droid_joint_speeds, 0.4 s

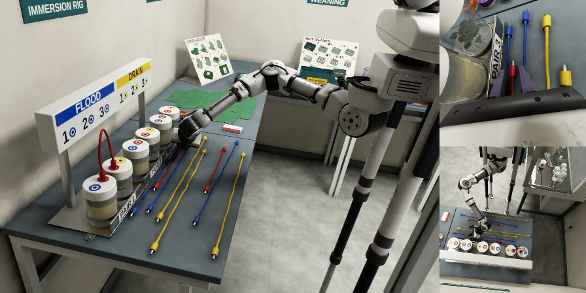R joints 42 97 -118 92 55 -84 -41, 841 -156 24, 31 -64 -70, -95 -25 -19, 27. Torso joints 688. Camera 484 960 668, 16 -86 -48, -97 -22 8

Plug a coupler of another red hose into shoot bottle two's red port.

[-0.01, 0.00, -0.01, -0.01, -0.01, -0.01, 0.00, 1.00, 0.000]
